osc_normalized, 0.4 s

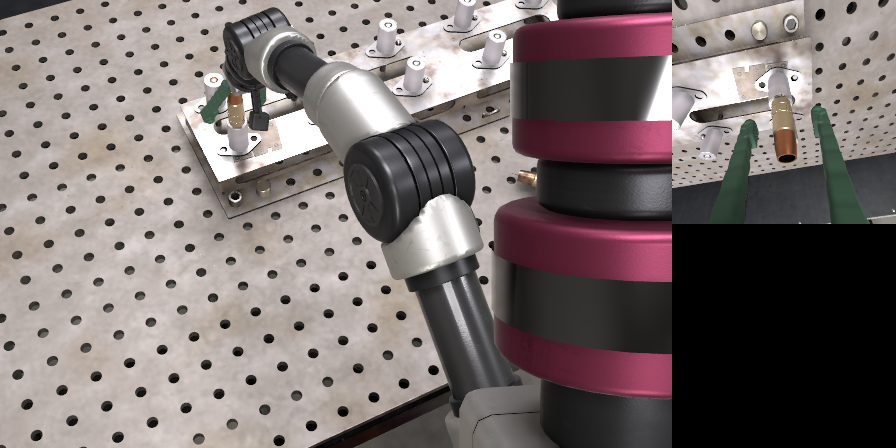R 823 14 153, 45 1 -89, -2 100 0, 70. Camera -20 301 1138, 48 -28 -83, -44 -90 4

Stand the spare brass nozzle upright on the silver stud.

[-0.063, -0.002, 0.090, 0.000, 0.000, 0.000, -0.46]
